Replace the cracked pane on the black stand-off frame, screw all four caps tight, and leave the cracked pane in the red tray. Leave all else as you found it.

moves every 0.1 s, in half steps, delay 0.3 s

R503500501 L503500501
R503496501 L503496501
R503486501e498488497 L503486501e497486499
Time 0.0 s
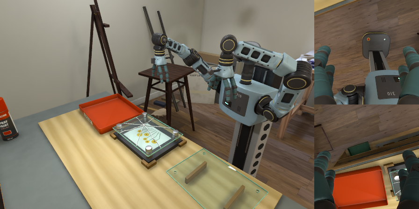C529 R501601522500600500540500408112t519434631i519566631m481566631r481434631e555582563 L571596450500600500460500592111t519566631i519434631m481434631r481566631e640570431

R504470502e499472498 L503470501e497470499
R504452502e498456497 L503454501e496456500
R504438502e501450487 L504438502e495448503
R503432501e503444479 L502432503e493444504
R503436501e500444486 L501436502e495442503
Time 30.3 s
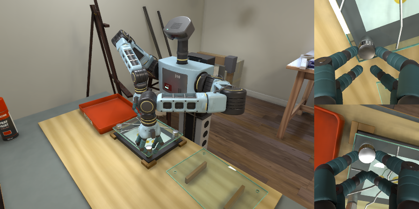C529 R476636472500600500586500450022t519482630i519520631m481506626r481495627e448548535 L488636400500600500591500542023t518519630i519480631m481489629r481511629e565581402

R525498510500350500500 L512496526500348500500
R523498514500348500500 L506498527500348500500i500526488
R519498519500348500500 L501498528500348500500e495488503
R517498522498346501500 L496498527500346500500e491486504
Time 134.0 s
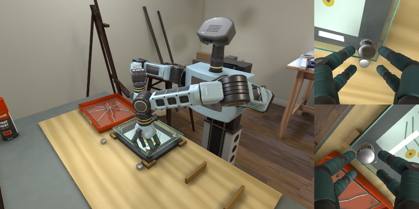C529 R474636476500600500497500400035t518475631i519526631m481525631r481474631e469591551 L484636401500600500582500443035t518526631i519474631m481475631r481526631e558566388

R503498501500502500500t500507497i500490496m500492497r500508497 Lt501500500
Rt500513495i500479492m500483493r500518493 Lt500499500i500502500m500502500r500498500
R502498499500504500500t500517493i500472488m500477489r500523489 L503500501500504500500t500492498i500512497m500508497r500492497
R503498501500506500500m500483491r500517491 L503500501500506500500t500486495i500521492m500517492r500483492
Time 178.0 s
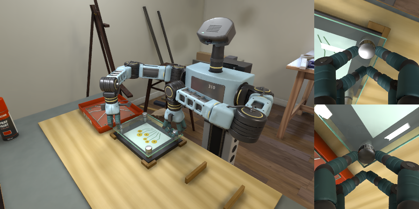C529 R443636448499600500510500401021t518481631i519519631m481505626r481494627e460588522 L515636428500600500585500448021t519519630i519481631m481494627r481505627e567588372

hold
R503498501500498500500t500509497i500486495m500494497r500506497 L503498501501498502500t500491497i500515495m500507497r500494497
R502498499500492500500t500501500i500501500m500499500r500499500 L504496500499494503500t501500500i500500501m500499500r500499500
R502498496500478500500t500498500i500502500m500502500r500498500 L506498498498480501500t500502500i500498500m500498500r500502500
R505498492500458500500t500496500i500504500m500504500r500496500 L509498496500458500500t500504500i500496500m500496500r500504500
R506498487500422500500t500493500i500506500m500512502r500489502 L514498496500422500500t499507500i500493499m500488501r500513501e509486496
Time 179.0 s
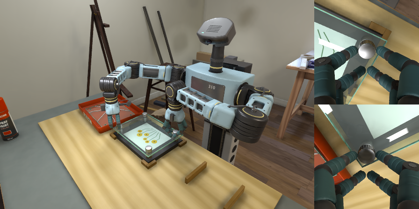C529 R443636447500600500529500404030t518477631i519523631m481510627r481489627e460588521 L516636427499600500593500464030t519524631i519477631m481489628r481510627e568587372

R525500491500348500500m500504501 L524500511503346501500m500496501r500503501
R526498495500346500500 L520498516503346501500r500502501e504478502
R526498500500346500500r500499500 L517498520502346499500e500476504
R526498507500346500500r500499500 L512498523502346499500e495472510
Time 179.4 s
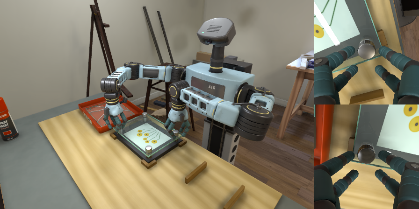C529 R445636444500600500588500452037t518473631i519527631m481523631r481477630e460588519 L519636428499600500591501540036t519526631i519474631m481477630r481523630e570584371

R525500513500348500500 L508500523500346500500
R523500516500348500500e501500516 L502500525500346500500
R517498520500346500500 L496500524500346500500
R513498520500346500500 L492498524501348502500
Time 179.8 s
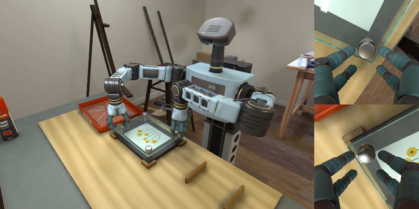C529 R449636444500600500594500535036t518474631i519526631m481525631r481475631e460589519 L522636430500600500529500596035t519526631i519474631m481474631r481525631e570581371

R510498522500346500500 L489498519501348502500
R504500524500348500500 L485498517501346502500e487470520
R499498524500346500500 L482498512501346502500e489472519
R494498523500346500500 L480498506501346502500e491470520
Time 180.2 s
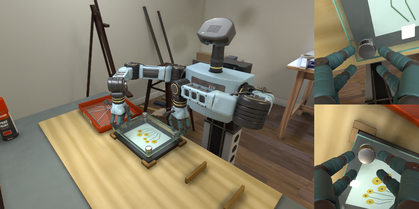C529 R451636447500600500535500594036t518474631i519526631m481525631r481474631e460589522 L521636434500600500447500585035t519526631i519474631m481474631r481526631e568576374

R491498520500354500500 L479500501501354502500e495472518
R493500514500394500500 L486500500503394501500
L494500499500440500500
hold
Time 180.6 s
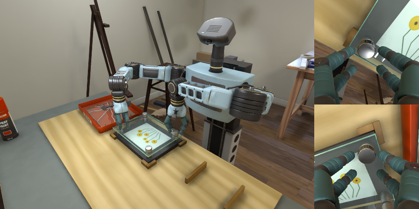C529 R451636450500600500452500588036t518474631i519526631m481525631r481474631e461590526 L518636436499600500401499516035t519526631i519474631m481474631r481526631e566572377

R503498501 L502498499500492500500
hold
hold
Rt500512500i500488500m500488500r500512500 Lt500489500i500512500m500512500r500488500
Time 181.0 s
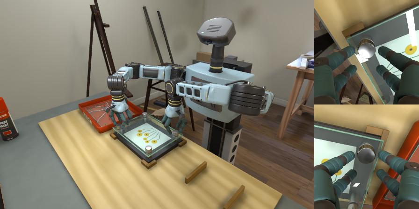C529 R450636452500600499418500558036t518474631i519526631m481525631r481474631e461591528 L516636436500600500405499470035t519526631i519474631m481474631r481526631e566569379

R503498501503500501500 L504500500500502500500
R503498501503502501500t500512500i500488500m500488500r500512500 Lt500488500i500513500m500512500r500488500
Rt500506498i500491497m500493497r500508497 L506500501502504499500t500495498i500510496m500507497r500492497
Rt501518491i500472485m500477487r500523487 Lt500482491i500529485m500523487r500477487
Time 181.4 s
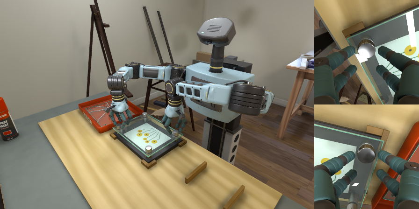C529 R450636452500600500418500557032t518476631i519524631m481524631r481476631e461591528 L516636436500600500405500469032t519524631i519476631m481476631r481524631e566569379

R503500501500502500500t501529482i500457470m500465473r500535473 Lt500471482i500543470m500535473r500465473
R504498500500504500500t500532481i500455466m500466473r500534473 L504500500500504500500t500468480i500545466m500534472r500466472
R504496500498506501500t500534481i500454466 L504498500500506500500t500467481i500546466m500531476r500469476
R503496498498512501500 L506498501498512501500
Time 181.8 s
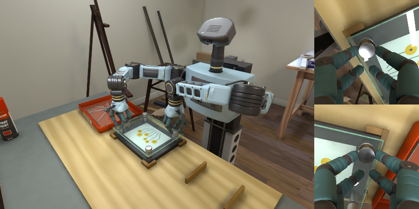C529 R450636452500600501418500558022t518481631i519519632m481509628r481491628e461591527 L516636436500600500404500471022t519520631i519481632m481491628r481509628e566569379

R506496498498518501500 L506498501499518503500
R505496497500522500500 L507498500499522503500
R505496497500524500500 L507498500501524502500
R505496497500524500500 L507498500500524500500
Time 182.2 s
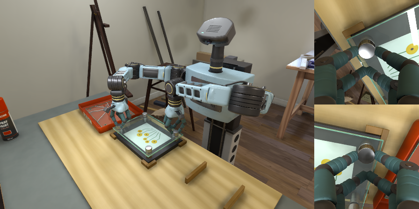C529 R450636452500600500420500560020t519482630i519518631m481505626r481495626e461591527 L516636436500600500404501474020t519518630i519482631m481495626r481504626e566570379

R507496496498530501500 L507498500500530500500
R509496492498560501500 L514498500498562501500
R510496486498596501500 L519498497498598501500
R510496482500622500500e499490479 L523498495499624503500
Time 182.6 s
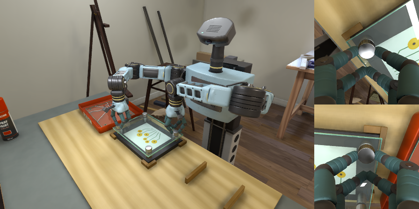C529 R451636452500600501428499570020t519482630i519518631m481505626r481495626e461591527 L517636436500600501401500486020t519518630i519482631m481495626r481504626e566571378

R507496478500634500500 L522498490501636502500
R505496478501640502500 L522498486500642500500
R499496477499642503500 L520498483498644501500e514522481
R494498480499642503500 L516498480498644501500e516522480
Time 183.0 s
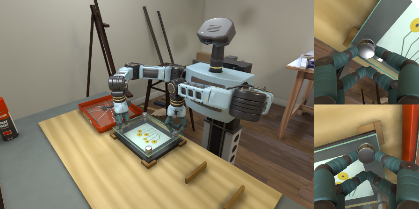C529 R452636450500600500465500594020t519482630i519518631m481505626r481495626e460591525 L519636436500600500405500531020t519518630i519482631m481495626r481504626e566573377

R492496481499638503500 L513498480501640502500e515522483
R491496487499618503500 L507498481501622502500
R491496489498598501500 L505498485500600500500
R491496494498582501500 L504498488500584500500
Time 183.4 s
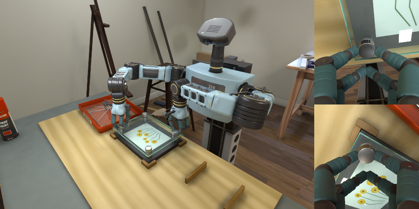C529 R452636446500600501541499591020t519482630i519518631m481505626r481495626e460589522 L521636434500600500455500589020t519518630i519482631m481495626r481504626e568577374

R492496495500574500500 L502498489500576500500
R493496497501570502500 L501498490501572502500
R492496498501568502500 L499498491501570502500
R493496500499568503500 L497498492501570502500
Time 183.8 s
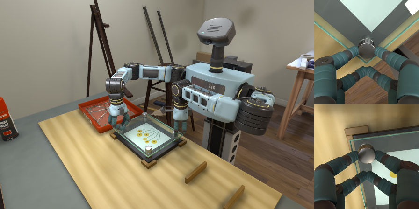C529 R450636444500600500585500552020t519482630i519518631m481505626r481495626e460589520 L522636431500600500515500599020t519518630i519482631m481495626r481504626e570580372

R491496501499566503500 L497498492500568500500
R504498502500496500500 L504498502500496500500
Rt500533482i501454465 Lt499468483i500546465
hold
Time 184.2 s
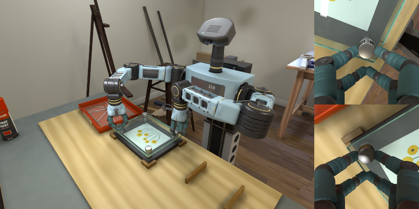C529 R448636443500600500599500516020t518482630i519518631m481505626r481495626e460589519 L521636429500600500552500585020t519518630i519482631m481495626r481504626e571583371

hold
hold
R500498500501518502500 L501500497500518500500
R497498499499534503500 L500500496500534500500
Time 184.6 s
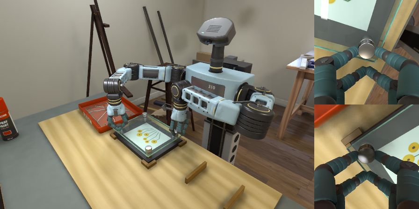C529 R448636444500600500599500516020t519482630i519518631m481505626r481495626e460589519 L521636429500600500552500585020t518518630i519482631m481495626r481504626e570583371

R497498499499532503500 L500500496500534500500
hold
R502498499
R502498499500504500500
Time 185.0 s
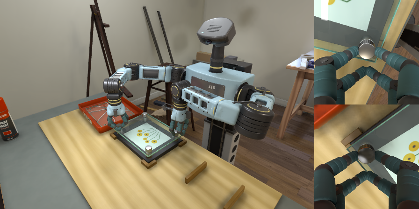C529 R448636444500600500600500509020t518482630i519518631m481505626r481495626e460589519 L521636429500600500557500582020t518518630i519482631m481495626r481504626e570583371

hold
hold
hold
hold
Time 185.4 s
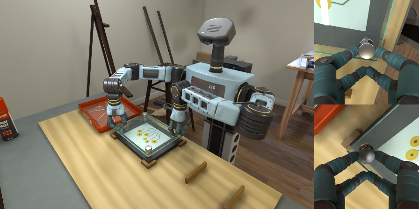C529 R447636444500600500600500501020t518482630i519518631m481505626r481495626e460589519 L521636429500600500564500577020t519519630i519482631m481495626r481504626e570584370

hold
L501500502
hold
hold
R500498500498520501500
R498498501498538501500
R498498501498536501500
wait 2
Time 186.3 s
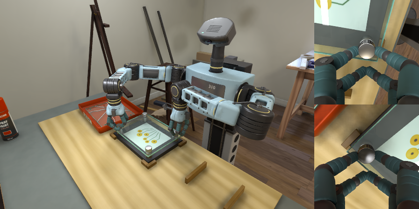C529 R447636444500600500600500496020t518481630i519518631m481505626r481495626e460589519 L521636429500600500564500577020t519519630i519482631m481495626r481504626e570584371

hold
R503498501501504502500
hold
hold
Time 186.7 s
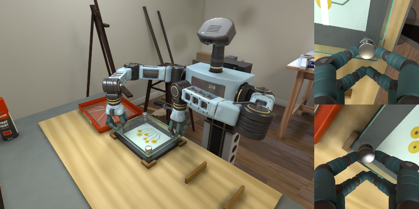C529 R447636444500600499599500484021t517481630i519518631m481505626r481495626e460589519 L521636429500600500564500577020t519519630i519482631m481495626r481504626e570584371

hold
Rt501518493i500473487m500483490r500517490 Lt500483493i500528486m500517489r500483489
R503496501t501500500i500501500m500499500r500499500 L503498501t500501500i500501500m500499500r500499500
R503494501t500498500i500502500m500502500r500498500 L503496501t500502500i500498500m500498500r500502500
R503488501t500496500i500504500m500504500r500496500 L501490502t500504500i500496500m500496500r500504500
R503466501t500490500i500510500m500515502r500486502 L503466501t500510500i500490499m500486502r500516502
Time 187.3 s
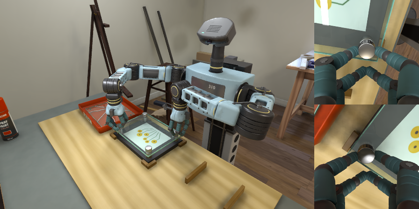C529 R447636444499600500599501484021t517481630i519518631m481505626r481495626e460589519 L521636429500600500564500577020t519519630i519482631m481495626r481505626e570584371

R504440502t501481500i500519499m500525504r500475504 L504440502t500521500i500480499m500475504r500526504
R509418506t501487500i500515500m500524504r500476504 L509420503t500514501i500485500m500476504r500525504
R516404511i500509499m500518502r500482502 L514406510t500506500i500491500m500482502r500518502e505454511
R524396518i500503500m500510501r500490501e507458500 L524396518m500490501r500510501
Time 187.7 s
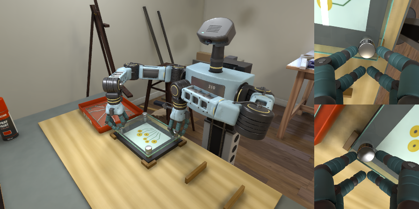C529 R446634444499600500599501483031t517476631i519523631m481510627r481490627e460589519 L521634429500600500565500576031t519524630i519477631m481489627r481510627e570583371

R532390524e512446507 L532390524t500499500
R538386530m500503500e518430517 L538386530r500503500
R540390532m500502500r500498500e523424516 L540392532e510440522
R530420524e519442511 L531422523m500499500e509452518
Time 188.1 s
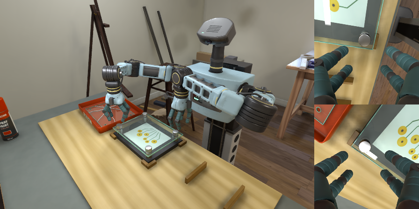C529 R448620445499600500599501483058t518463631i519537631m481534631r481466631e461584519 L522620430499600500565500576058t519537631i519463631m481466631r481534631e571576372

R519454514501500497500e512466504 L519456514
hold
hold
hold
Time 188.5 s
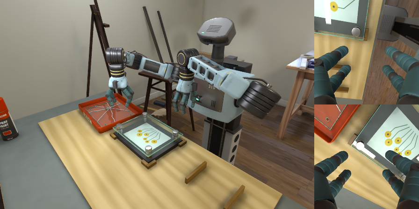C529 R453603450499600500598501483059t518463631i519538631m481536631r481464631e464573522 L528603435499600500565501576058t519537631i519463631m481464631r481537631e573567375

hold
hold
hold
hold
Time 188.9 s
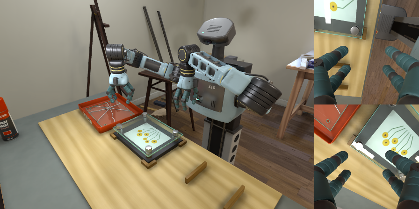C529 R454601450500600500599500483059t518463631i519538631m481536631r481463631e465571522 L528601435500600500565500576058t519537631i519463631m481463631r481537631e573565376

hold
hold
hold
hold
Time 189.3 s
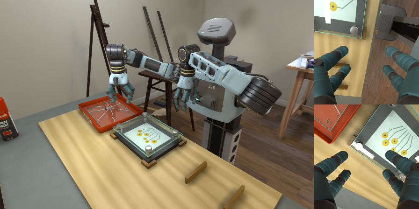C529 R454601450500600500599500483059t518463631i519538631m481536631r481463631e465571522 L528601435500600500565500576058t519537631i519463631m481463631r481537631e573565376

hold
hold
hold
hold
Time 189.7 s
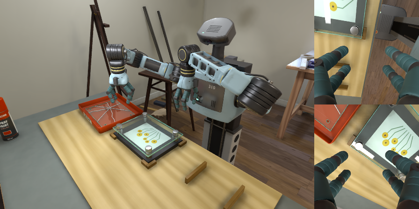C529 R454601450500600500599500483059t518463631i519538631m481536631r481463631e465571522 L528601435500600500565500576058t519537631i519463631m481463631r481537631e573565376

hold
hold
hold
hold
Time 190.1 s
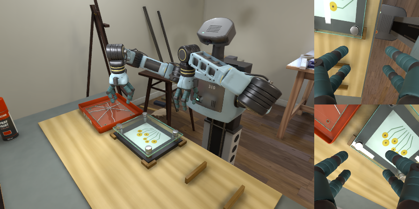C529 R454601450500600500599500483059t518463631i519538631m481536631r481463631e465571522 L528601435500600500565500576058t519537631i519463631m481463631r481537631e573565376

done
